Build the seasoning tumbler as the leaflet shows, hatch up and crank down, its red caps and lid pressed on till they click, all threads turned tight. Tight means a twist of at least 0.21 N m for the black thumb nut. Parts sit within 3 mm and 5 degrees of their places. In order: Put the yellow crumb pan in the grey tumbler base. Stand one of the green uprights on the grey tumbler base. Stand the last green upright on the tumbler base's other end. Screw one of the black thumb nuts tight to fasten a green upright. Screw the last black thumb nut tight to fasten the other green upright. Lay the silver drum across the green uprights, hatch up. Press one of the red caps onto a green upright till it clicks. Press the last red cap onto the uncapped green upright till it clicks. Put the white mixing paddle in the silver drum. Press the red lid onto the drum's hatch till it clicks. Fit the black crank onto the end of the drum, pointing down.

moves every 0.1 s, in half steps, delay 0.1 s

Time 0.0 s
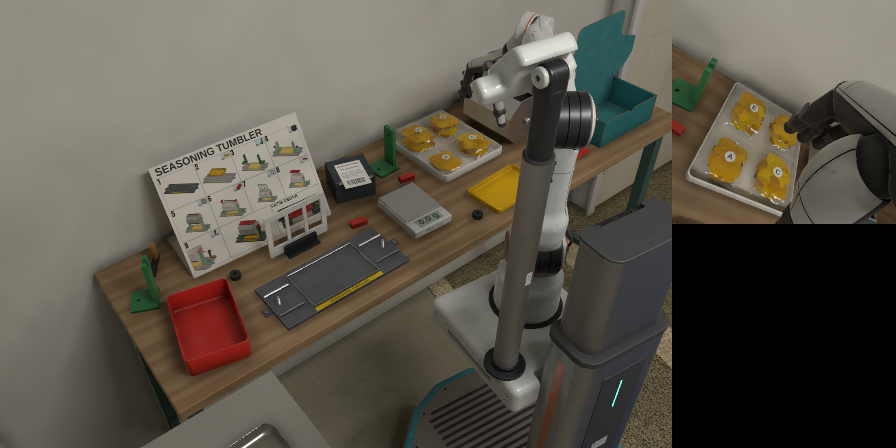C541 R583739643501600500454501589136t521485675i530648677m506649678r482650673l460647646e592667513

hold
Ri499500500m500498500
Ri497500500m500473498r500485502l500497502
Ri494500500m501437479r501441491l502469509
Ri493500499m502423446r502416458l509424494
Rm503445439r503430424l510414454
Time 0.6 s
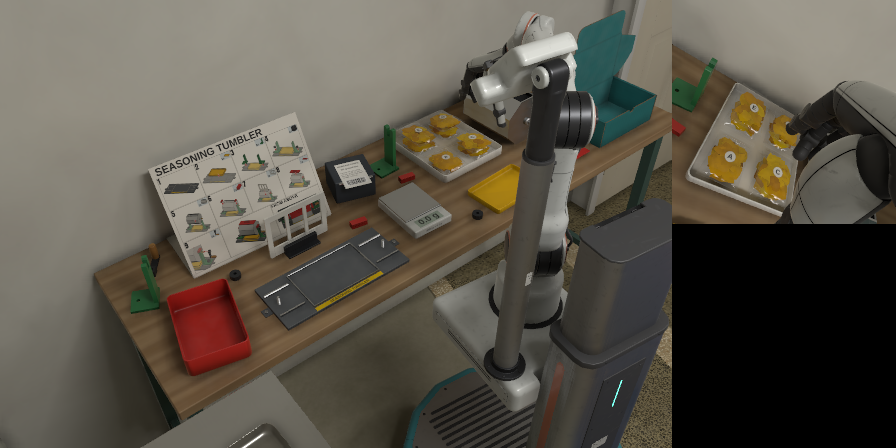C541 R583739643501600500454501589110t521484675i524647677m507584654r483589661l464609655e592667513

Rm502477457r502468435l506445436
Rm501495483r501494470l501486451
R500500500m500498491r501500496l500501478
Ri499501500m500500493r501501496l501502491
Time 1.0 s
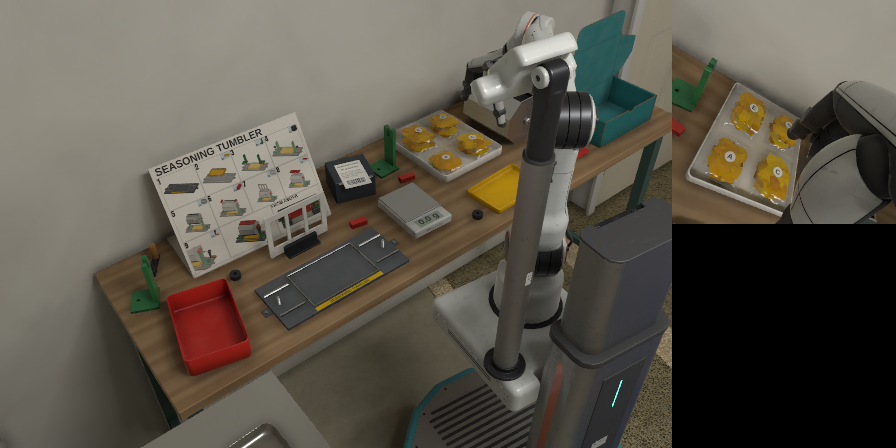C541 R583739643501600500454501589097t521484675i522643678m509562611r485556599l469555591e592667513

R516510498502500498500
R540528497506502497500t500511503i500490502m500500497r500500495l501501497
R560546494511504495500t500502501i501500500m501500500l501500500
R574556493519504490500t500507502i500496501m501500500
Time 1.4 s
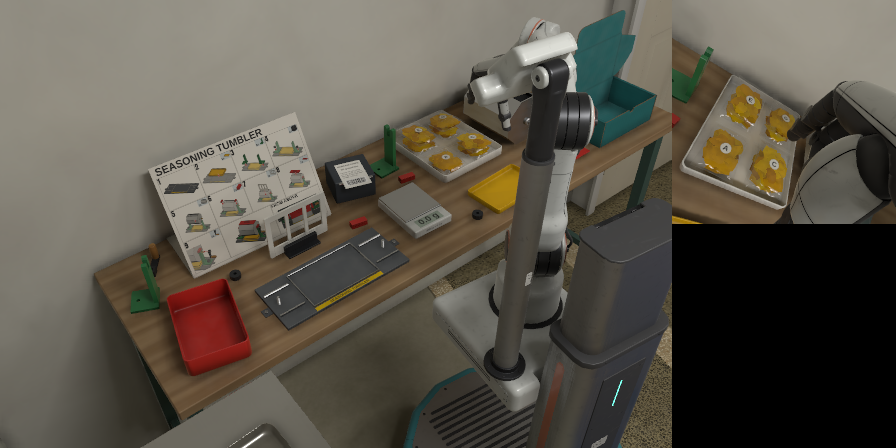C541 R591745642503600504455498589088t522491677i522638679m509562605r486557594l470556584e591667511

R580560494520506485500t500498500i500506499m500500501l500500501
R586566493520508483500
R588570495512508480500
R590570497501508480500
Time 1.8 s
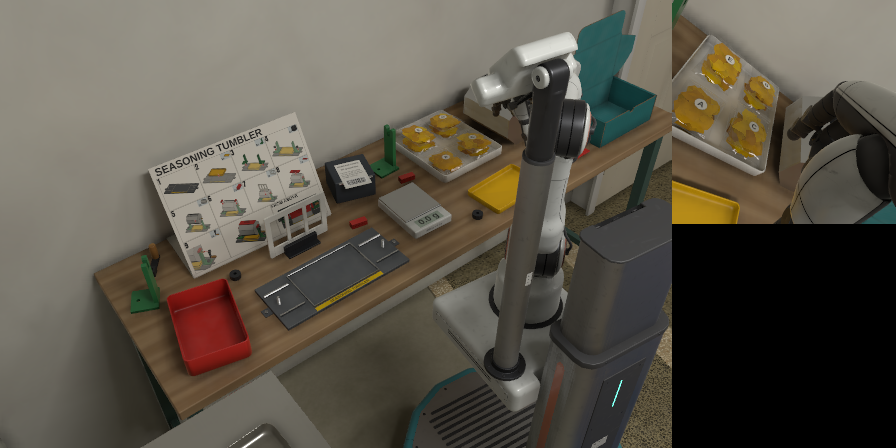C541 R610759642514598516459491591092t522489676i522643678m509562606r486557594l470556585e589668509

R591570501496508480500
R589568501494508483500
R583564500496508484500
R574556499498506486500
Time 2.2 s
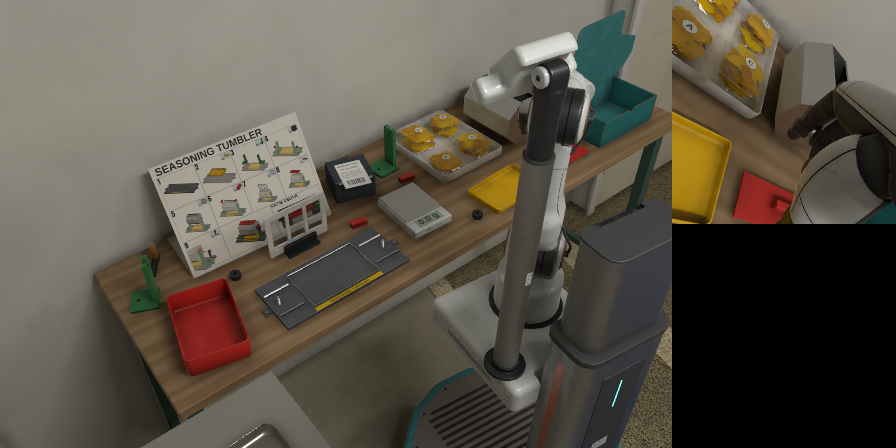C541 R629774642526596512463498593092t522489676i522643678m509562606r486557594l470556585e592667519

R560546498500504488500
R548536498
R530522498501500496500
R512508500501500496500
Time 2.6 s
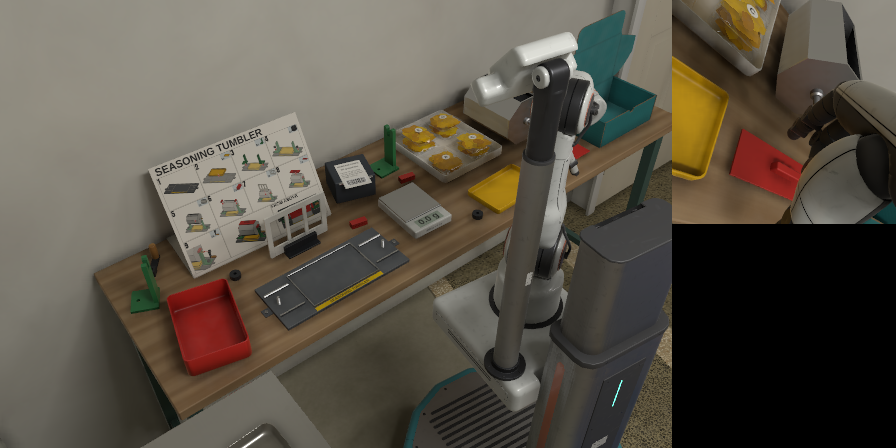C541 R640782641531594512465500594092t522489676i522644678m509562606r486557594l470556585e595667526

hold
hold
hold
hold
B499501502
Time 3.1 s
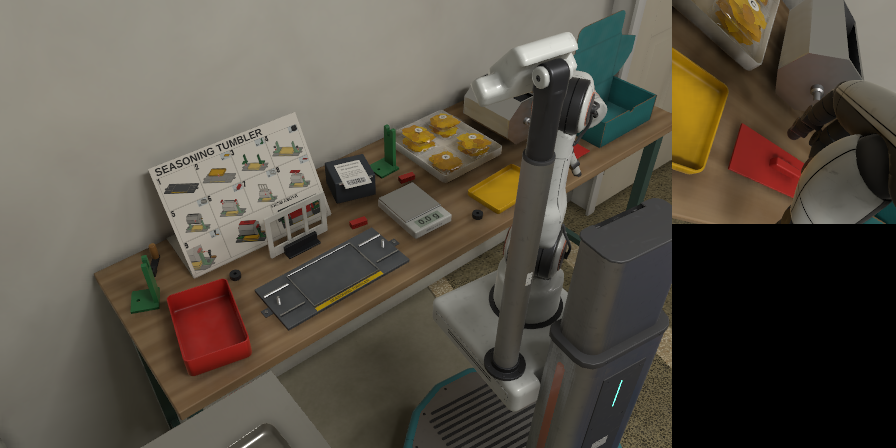C541 R641782641532594512465500594092t522489676i522644678m509562606r486557594l470556585e595667526

B495504511
B489510527
B482516544
B476520556
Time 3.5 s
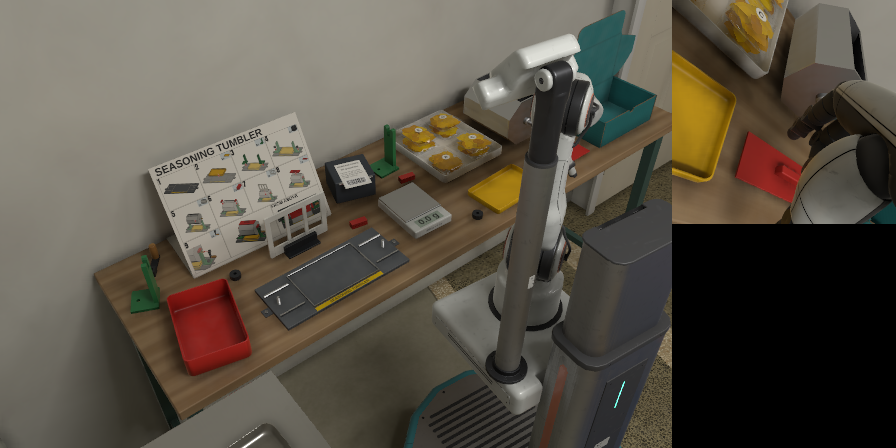C541 R635783640531594513461500592092t522489676i522644678m509562606r486557594l470556585e594667523

B474521561
B474521561
B478518554
B483514540
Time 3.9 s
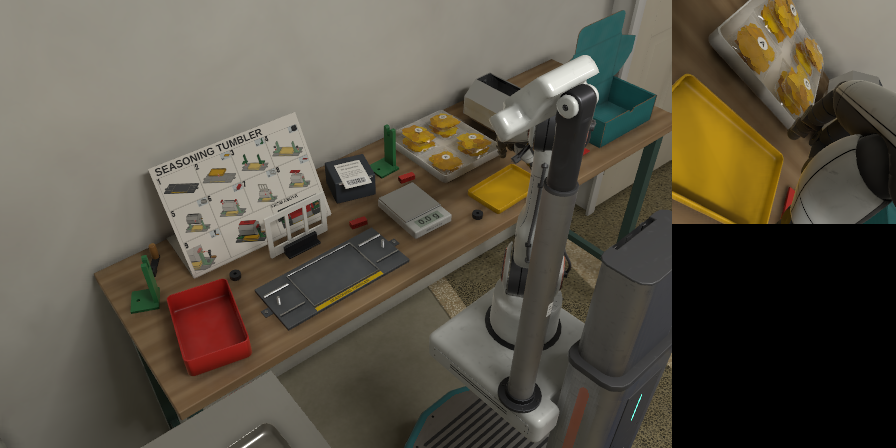C541 R608782630529594519445500584092t522489676i522644678m509562606r486557594l470556585e589667507

B491508523
hold
hold
hold
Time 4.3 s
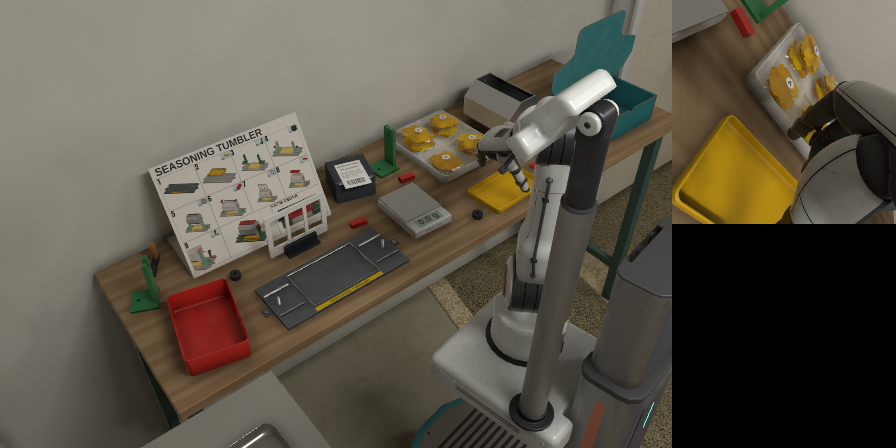C541 R597782624528594521439500579092t522489676i522644678m509562606r486557594l470556585e588667500

hold
hold
R504516503
R509534507
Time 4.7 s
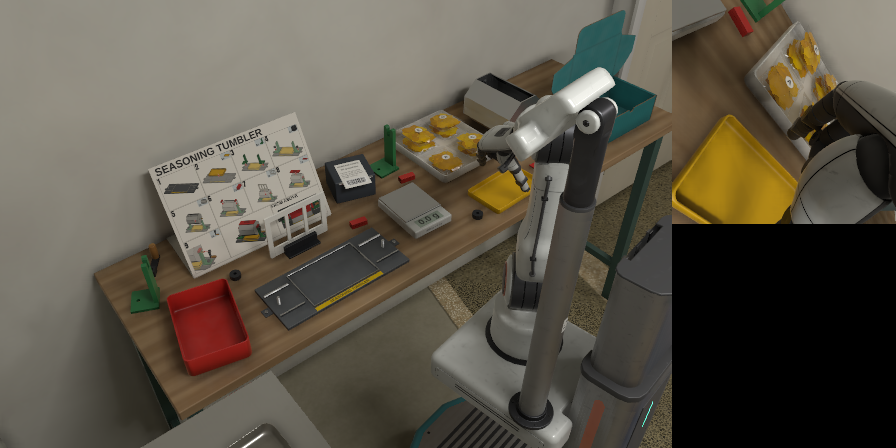C541 R597782625527594521439500579092t522489676i522644678m509562606r486557594l470556585e588667501

R511544509
R511540509
R509534507
R507528505t500504500i500496500
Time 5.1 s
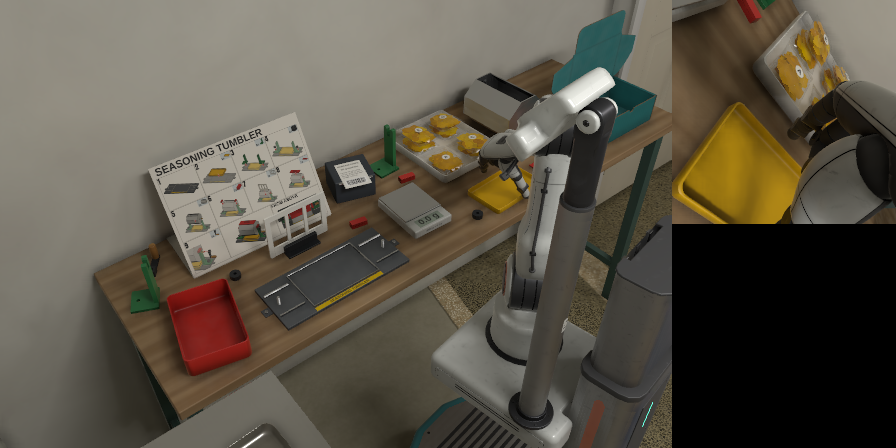C541 R600792627527594521439500579092t522489676i522644678m509562606r486557594l470556585e590668510

R506520503t500506500i500494500
R504512501t500506500i500495500
R502504500t500505500i500495500
R500500500500500500500t500506500i500495500
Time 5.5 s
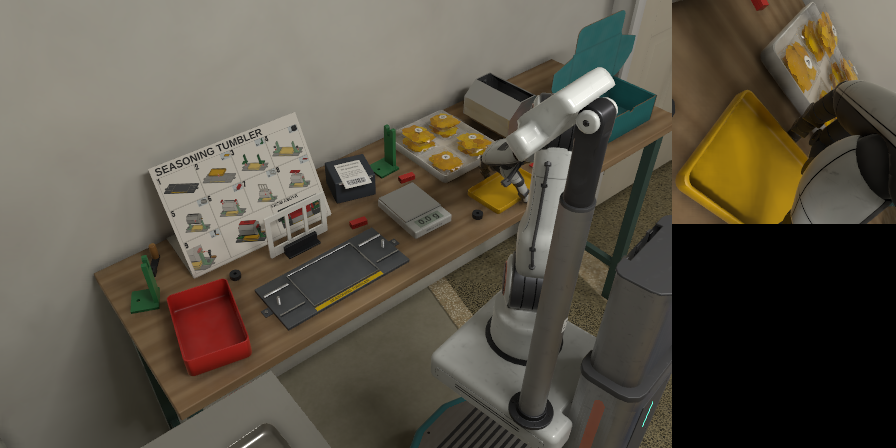C541 R601796627527594521439500579083t522495676i522637678m509562606r486557594l470556585e590668513

Rt500506500i500495500
Rt500506501i500495501m500500499l500500499
Rt500514502i500486502m500500496r500501497l500500497
Rt500523502i501477502m500499495r500500496l501500496
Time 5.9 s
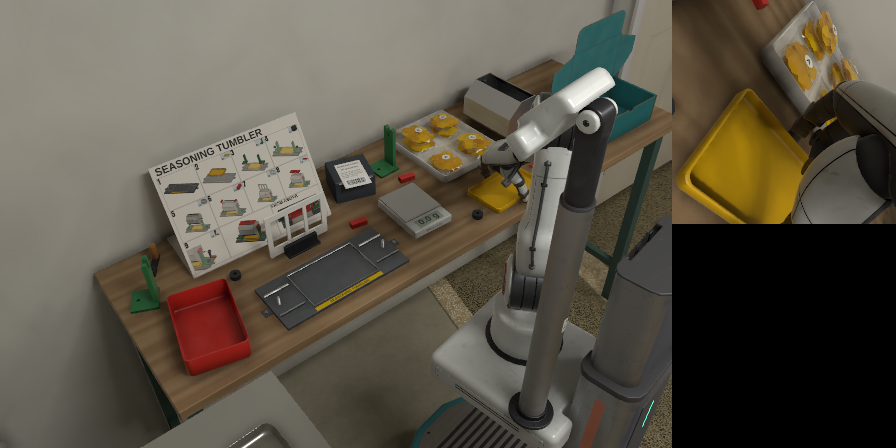C541 R601796628527594521439500579079t522498676i522635678m509562605r486557593l470556584e590668513

Rt500524502i501476502m500500495r500500496l501501496
Rt500525501i501475501m500500495r500500496l501501496
Rm500500496r500500496l501501497
Rm500500496r500501496l501501497
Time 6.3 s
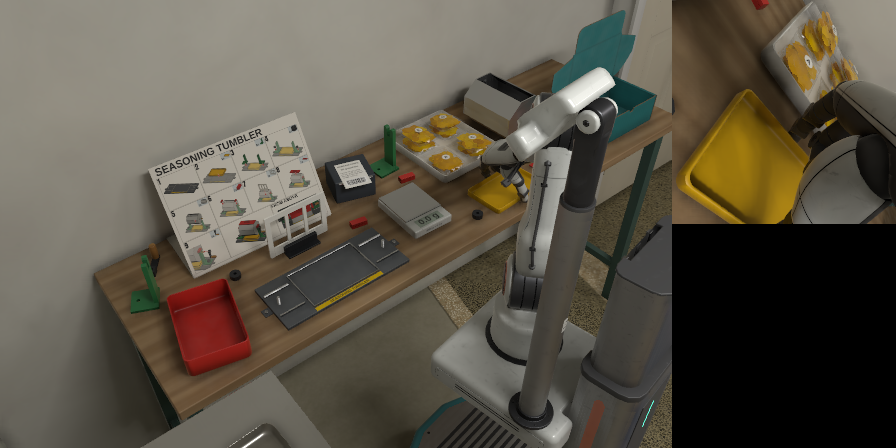C541 R601796628527594521439500579077t521499677i522634678m509562598r486557588l470557579e590668513

R500496498m500500496r500501496l500501497
R500482498m500500496r500501496l500501497
R498466498m500500496r499501496l500501497
R490450497m500501496l500501497
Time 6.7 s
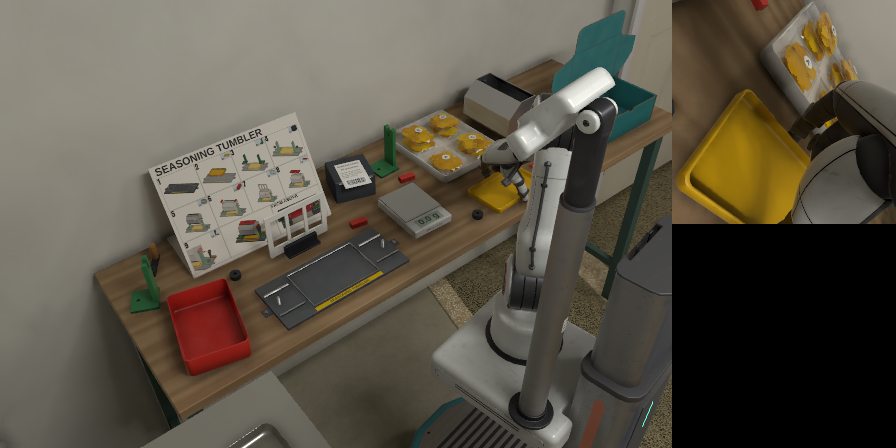C541 R601795627527594521439500579077t521499677i522634678m509562594r486558584l470558576e590668512

R479442495r499502498
R461436491
R444432487m500502499r500502498
R430434485
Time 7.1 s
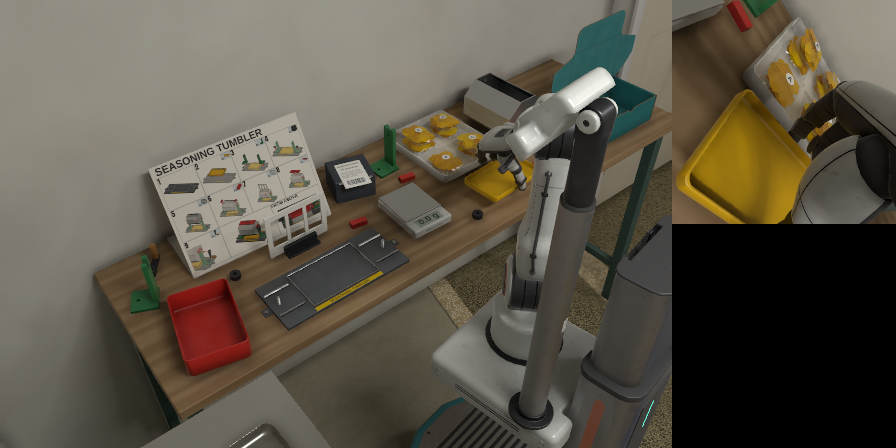C541 R595781626527594521439500579078t521499677i522634678m509563590r486560580l469559573e587667499

R421440480
R416448476
R412452475498502502500
R410456471
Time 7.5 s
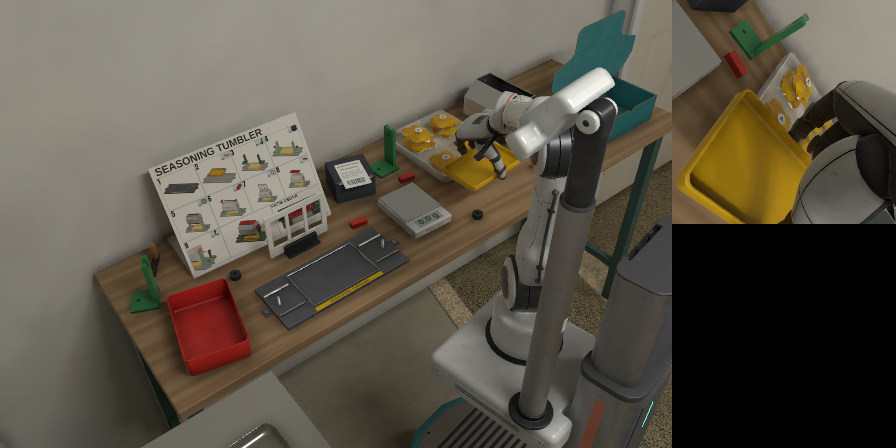C541 R580770622528594521439500579079t521499677i522634678m509564589r486560580l469559573e587667490

R407460467
R398464462
R394468459500502502500
R391472453
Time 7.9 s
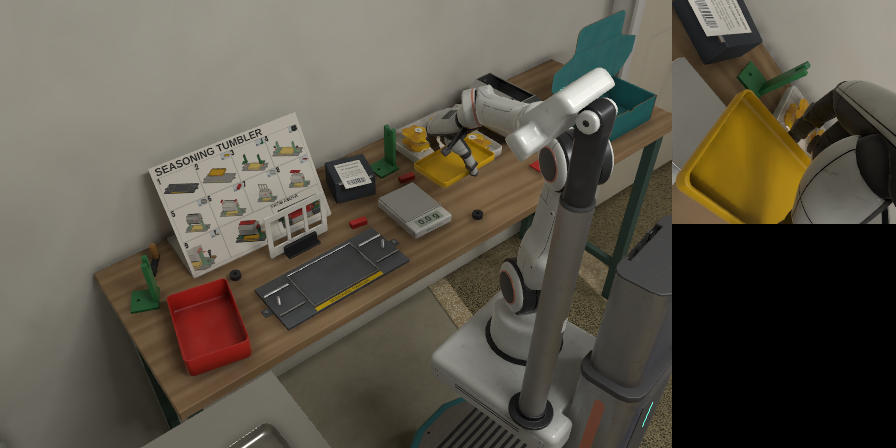C541 R556760614528594521440500580079t521499677i522634678m509564589r486560580l469559573e592668482

R388478446
R388490440
R387500432498502502500
R392512427
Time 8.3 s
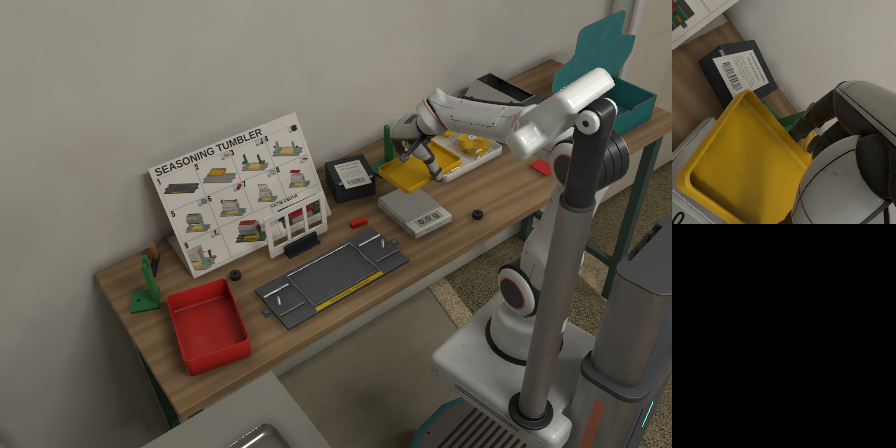C541 R531756602528593522441499581079t521499677i522634678m509564589r486560580l469559573e597668485

R398522424
R401536420496500501500
R409544419496502501500
R415552418t502524501r499501499
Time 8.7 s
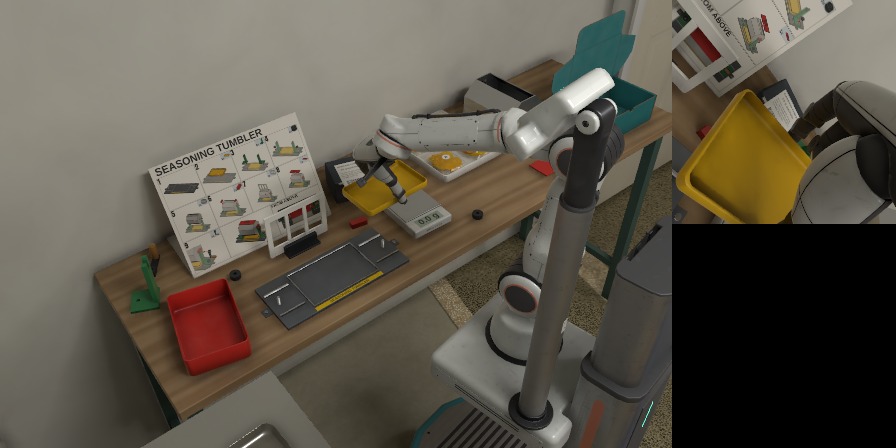C541 R509761585529593521442499582079t521499677i522634678m509564589r486560580l469559573e594667493

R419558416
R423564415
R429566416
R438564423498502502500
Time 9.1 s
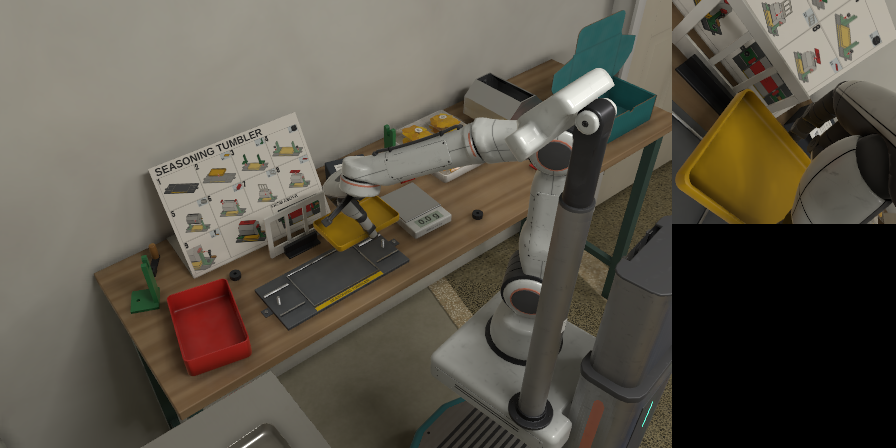C541 R491774567529593521443499582079t523499677i522634678m509564589r485561579l469559572e581667499

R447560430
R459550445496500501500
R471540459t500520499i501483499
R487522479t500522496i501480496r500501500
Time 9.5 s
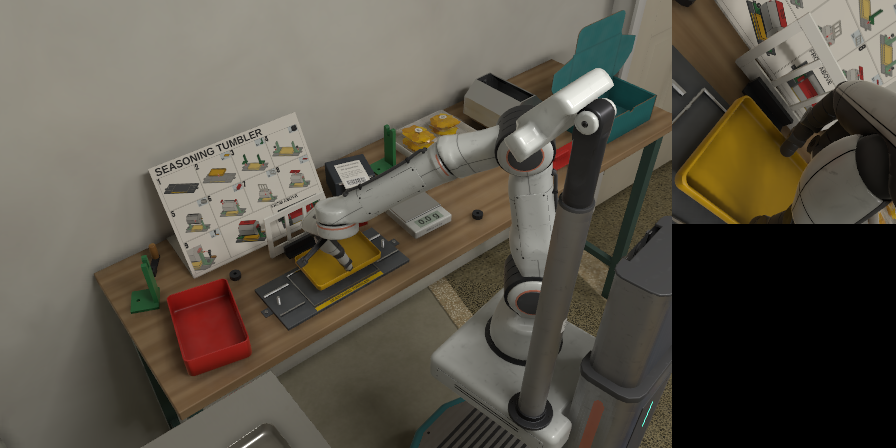C541 R479785553529593521443499582044t523521678i523610679m509564589r485561579l469559572e569668500

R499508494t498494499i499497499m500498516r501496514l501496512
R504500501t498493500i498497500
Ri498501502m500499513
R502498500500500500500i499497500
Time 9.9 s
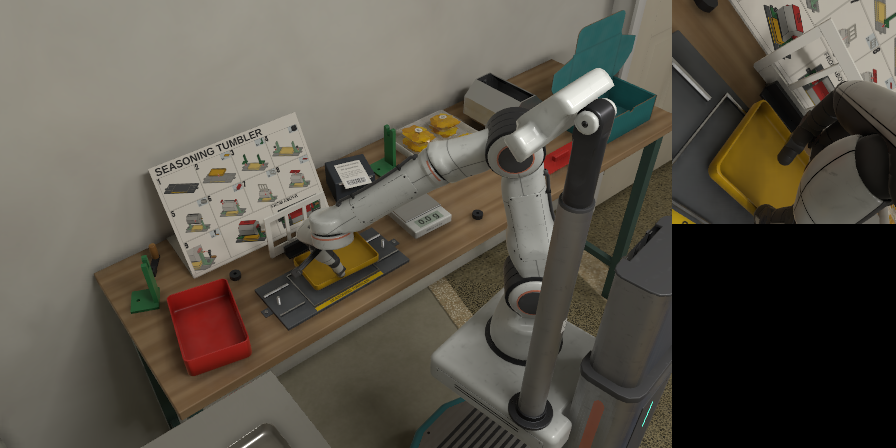C541 R478787551528594520443499582038t521523677i522602678m509562604r486557592l470555583e568669500

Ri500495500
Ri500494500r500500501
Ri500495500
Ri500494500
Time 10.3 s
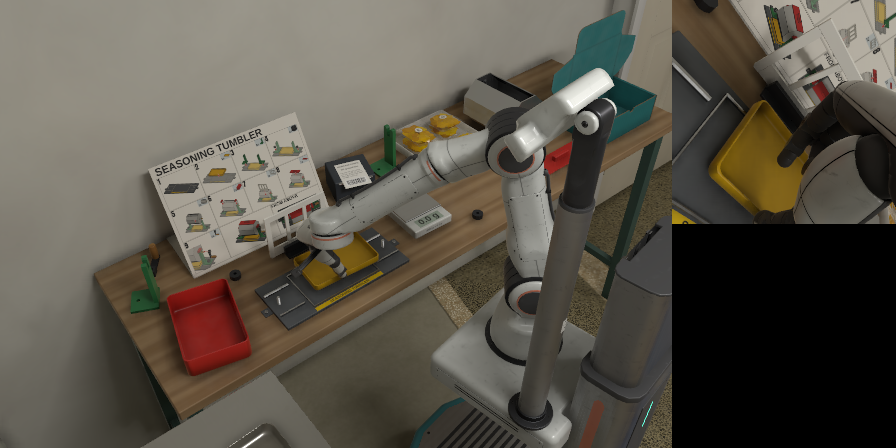C541 R478787551529594521443499582035t521523677i522597678m509562605r486557593l470555584e568669500

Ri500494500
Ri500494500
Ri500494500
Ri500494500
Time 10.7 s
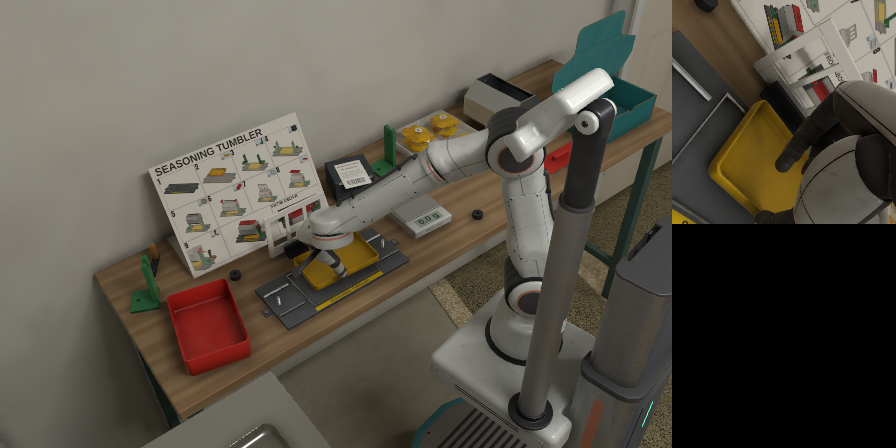C541 R478787551529594521443499582032t521523677i522590678m509562605r486557594l470555584e568669500

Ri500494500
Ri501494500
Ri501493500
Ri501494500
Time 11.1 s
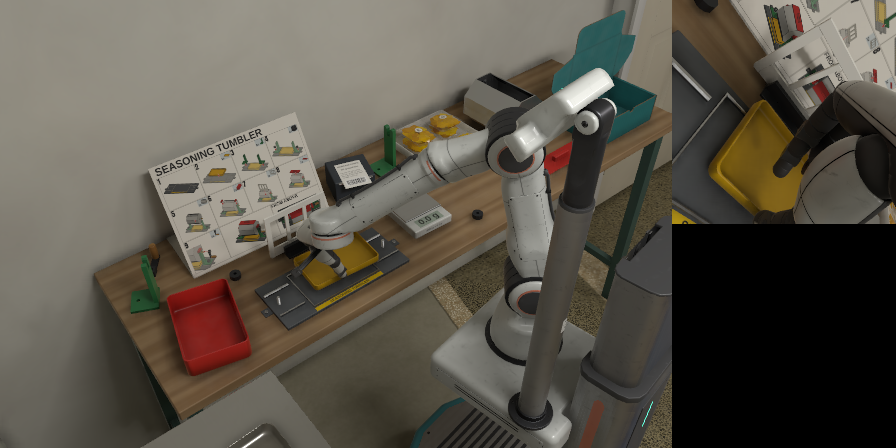C541 R478787551529594520443499582028t521523677i523582679m509562605r486557594l470555584e568669500

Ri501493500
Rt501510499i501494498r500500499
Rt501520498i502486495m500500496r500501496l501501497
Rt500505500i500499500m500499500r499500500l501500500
